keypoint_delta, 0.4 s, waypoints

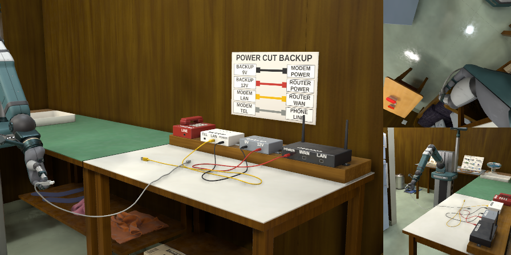R -425 368 1205, 60 12 -79, 2 98 17, 0, tips 16 37 123, 16 57 125, 7 45 63. Base. Camera 453, 0 17 99, 100 1 0

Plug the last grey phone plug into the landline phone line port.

R501500501501496500501505501t500513495i503484494m500500501 B501500541
